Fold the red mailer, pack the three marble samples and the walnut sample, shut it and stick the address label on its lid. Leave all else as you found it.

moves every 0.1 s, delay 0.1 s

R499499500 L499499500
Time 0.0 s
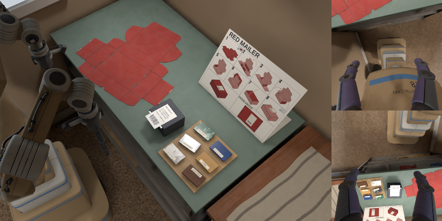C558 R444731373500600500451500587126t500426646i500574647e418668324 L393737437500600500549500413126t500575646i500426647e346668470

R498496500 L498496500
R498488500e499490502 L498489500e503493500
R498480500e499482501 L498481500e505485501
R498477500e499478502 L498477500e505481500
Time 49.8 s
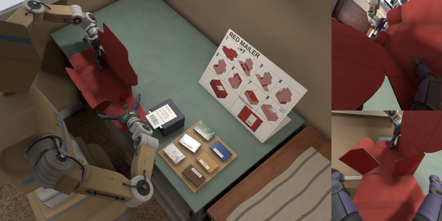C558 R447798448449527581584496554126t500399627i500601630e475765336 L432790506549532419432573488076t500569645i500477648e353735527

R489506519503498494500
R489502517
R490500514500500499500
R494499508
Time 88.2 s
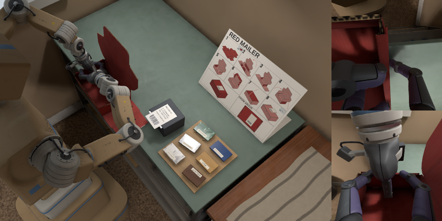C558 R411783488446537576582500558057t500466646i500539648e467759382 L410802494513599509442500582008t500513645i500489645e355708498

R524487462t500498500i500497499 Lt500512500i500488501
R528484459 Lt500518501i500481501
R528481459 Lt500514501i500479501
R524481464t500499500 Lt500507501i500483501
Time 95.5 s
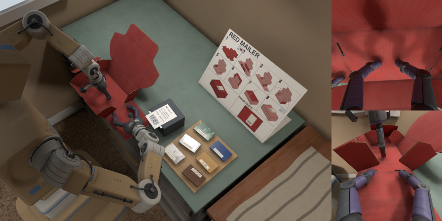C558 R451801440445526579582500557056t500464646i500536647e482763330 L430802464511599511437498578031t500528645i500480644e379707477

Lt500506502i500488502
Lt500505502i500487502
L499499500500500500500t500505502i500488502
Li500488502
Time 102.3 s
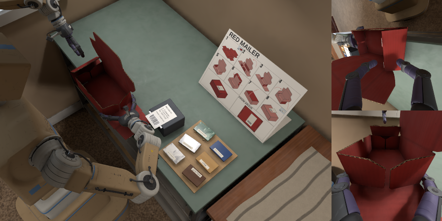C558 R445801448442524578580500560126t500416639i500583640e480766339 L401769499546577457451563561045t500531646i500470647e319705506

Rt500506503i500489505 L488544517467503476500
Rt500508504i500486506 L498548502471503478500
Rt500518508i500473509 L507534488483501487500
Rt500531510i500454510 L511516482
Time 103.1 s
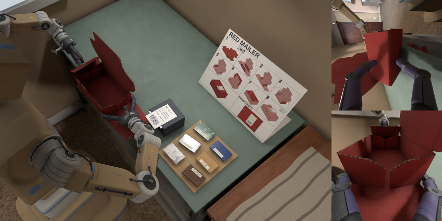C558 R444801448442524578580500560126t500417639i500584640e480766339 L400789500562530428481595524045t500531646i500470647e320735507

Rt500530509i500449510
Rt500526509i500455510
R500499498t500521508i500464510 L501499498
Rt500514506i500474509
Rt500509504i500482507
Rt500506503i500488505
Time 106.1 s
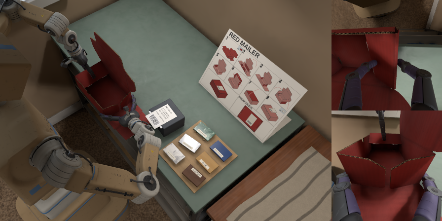C558 R445801448442524578580500560126t500415639i500585639e480767339 L411789486521598499438514577045t500531646i500469647e347707502

Rt500502501i500495502 L500514500511499508500t500469488i500543480e531493484
Rt500501501i500496502 L499517500508500506500t500471487i500538480e524496487
Rt500501500i500498501 L499517500t500470486i500527487e511503495
Rt500502501i500497502 L498518500t500474489i500518493
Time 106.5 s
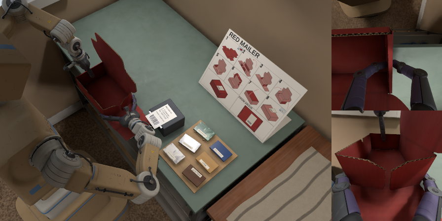C558 R445801447442524578580500560126t500413638i500586639e480766338 L411794487512599510436500577003t500516641i500497637e356705497

Ri500496502 L497520501t500476490i500522490
Rt500503502i500492504 L497519501i500524488
Rt500505503i500489505 L497514501i500525486
Rt500507504i500488506 L496512501
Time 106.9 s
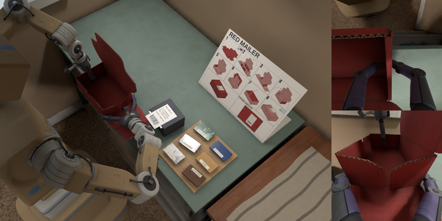C558 R445801447442524578580500560126t500413638i500586638e480766339 L410797487512599511436499577002t500513641i500495638e356706497

Rt500507504i500488506 L496512502
L495512503
Ri500489505 L495511503
Rt500505502i500491504 L495510503
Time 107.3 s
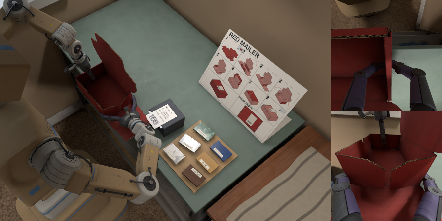C558 R445801447442524578580500560126t500414638i500586639e480766339 L410797488513599511437500577002t500513641i500494638e356706497

Rt500504502i500493503 L495509503
Rt500503502i500495503 L496508502
Rt500506503i500490505 L496507502
Rt500511505i500483507
Ri500482508 L496508502
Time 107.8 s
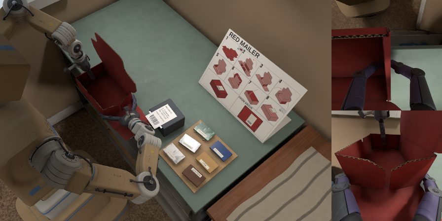C558 R445801447442524578580500560126t500414638i500586639e480766339 L410797488513599510437500577002t500512641i500493639e355706498

Rt500509505i500484507 L496509502
Rt500510505i500482507 L496510502
R498499501t500511506i500481508 L496511502
Rt500511505
Rt500510505i500483507 L496511502
hold
Rt500509505i500485507
hold
Rt500506503i500490505
Rt500502501i500497502 L497508500
Rt500499499i500501499 L499505499
Rt500497497i500503497 L499501499
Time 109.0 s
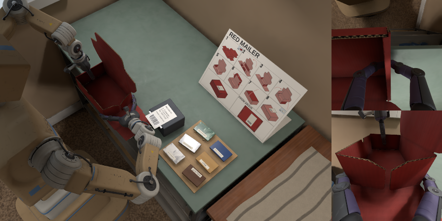C558 R445801447442524578580500560126t500414638i500586639e480766339 L410797488513599511437500577002t500512641i500493639e356706498

Rt500495496i500505497 L499498499
Rt500491494i500509495
Lt500476488i500529483
hold
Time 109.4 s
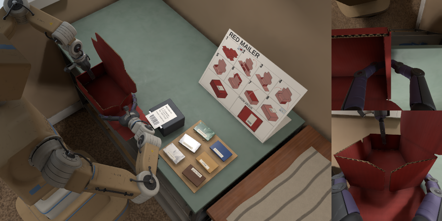C558 R445801448442524578580500560126t500408634i500591635e480766339 L410796488512599510437500577003t500513642i500494640e356706497

hold
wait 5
R498499500 Lt500476486i500530481
hold
hold
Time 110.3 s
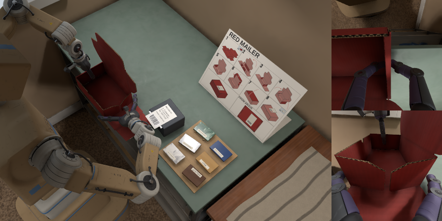C558 R445801448442524578580500560126t500404631i500596633e480766339 L410796488512599510437500577002t500513643i500494641e356706497

R500499499 L499501500
R502496496500501500500 L499501503
R505492492499502499500 L499500507499502500500
R508489487498504499500 L499501512500503500500
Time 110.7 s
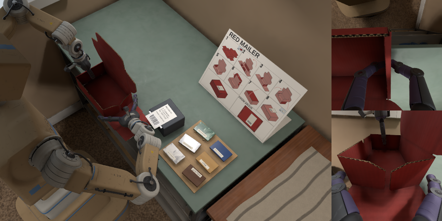C558 R445800447443524578581500559126t500404631i500596633e480766338 L410796489512599510437500578002t500513643i500494641e356706497

R510488485499505499500 L500501514500504499500
R509488486499504499500 L499500513500503499500
R506490489499503499500 L499501511500502500500
R503493493 L499501507
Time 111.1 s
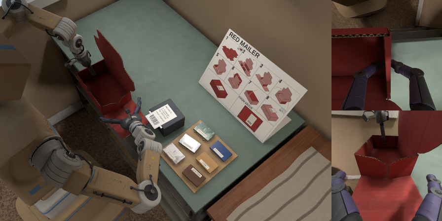C558 R450796441448527581584500554126t500404631i500596633e482763330 L411796494513599509441500581002t500513643i500494641e354706498

L498500503500501500500
hold
hold
Rt500502503i500494506
Rt500510509i500482512
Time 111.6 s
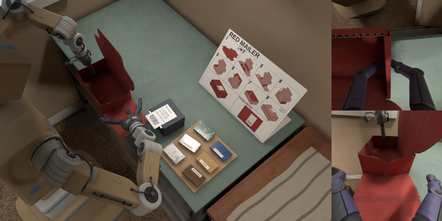C558 R451795440449528582585500553126t500404631i500596633e482762327 L411796495513599509442500582002t500513643i500494641e353706499

Rt500522514i500470513
Rt500513508i500468512
Rt500518509i500467508
Rt500514506i500470503
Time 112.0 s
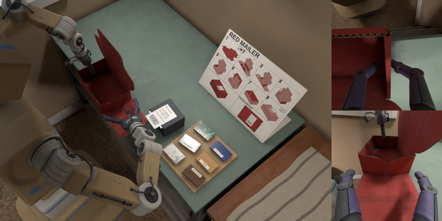C558 R450795440449528582585500553126t500421643i500566647e482762327 L411796495513599509442500582002t500513643i500494641e353706499

Ri500476499
Rt500508503i500482497
Rt500507501
Rt500508501
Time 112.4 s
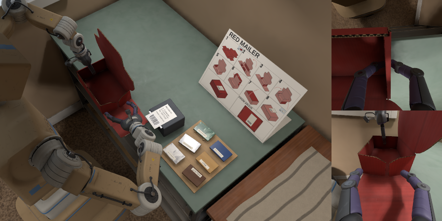C558 R450795440449528582585500553088t500434649i500539648e482762327 L411796495513599509442500582002t500513643i500494641e353706499

Rt500508500
Rt500510500
R499495500499500500500t500501496i500501500
R500473498496498498500t500509496e512482503
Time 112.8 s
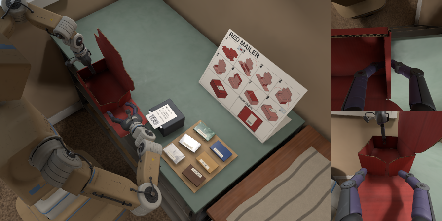C558 R450795440449528582585500553073t500445650i500535647e482762327 L411796495513599509442500582002t500513643i500494641e353706499

R499452499493496495500t500511497
R488456511493497495500t500514499
R475471526494498496500t500511500
R466485537496499497500t500506499i500488497
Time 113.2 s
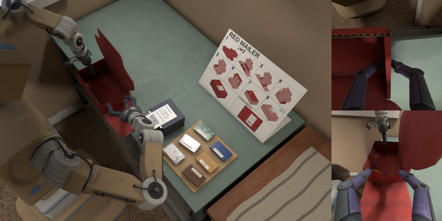C558 R449781441448536577583500556062t500457646i500535647e488754331 L411796495513599509442500582002t500513643i500494641e353706499

R462493543497500498500t500504500i500501500
R462500547497500498500
R463504548497500498500e483501560
R463506548497500498500i500503500e478498558
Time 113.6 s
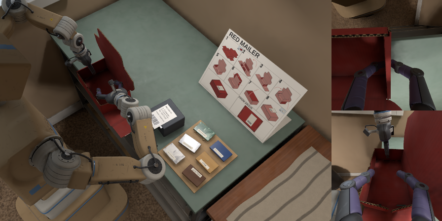C558 R434778459448542574582500557053t500463646i500533646e485756355 L411796495513599509442500582002t500513643i500494641e353706499

R464507548498501497500e473497555
R464507549498501498500
R466506546499501499500
R474504536
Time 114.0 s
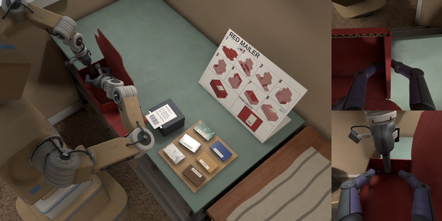C558 R419781481449547572582501557056t500464646i500536647e474754379 L411796495513599509442500582002t500513643i500494641e353706499

R483503523
R492501511
hold
R500499499
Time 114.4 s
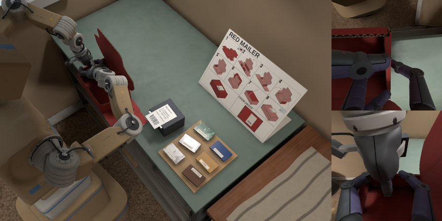C558 R410783492450547572582500557056t500464646i500536647e464753389 L411796495513599509442500582002t500513643i500494641e353706499

hold
hold
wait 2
R501498498
hold
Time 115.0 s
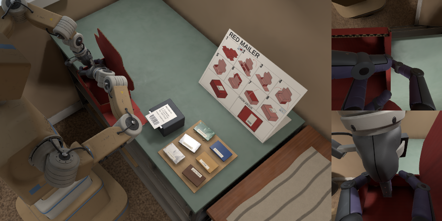C558 R410783493450547573582500557056t500464646i500536647e464753389 L411796495513599509442500582002t500513643i500494641e353706499

hold
hold
R500502500 Lt500481491i500525486
R500505500 Lt500485493i500520489
R499506499 Lt500487495i500517492
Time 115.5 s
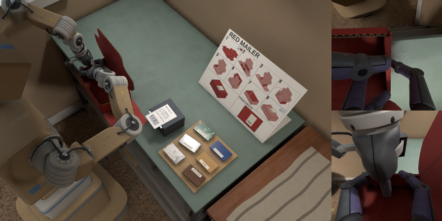C558 R411783493450547573582500557056t500464646i500536647e464753389 L411796495513599509442500582002t500513643i500494641e353706499

R499508499 L499501499t500489496i500514494
R500512498 Lt500490496i500512495
R500515498t500499500 Lt500490496i500511495
R501518498 Lt500491496i500510495
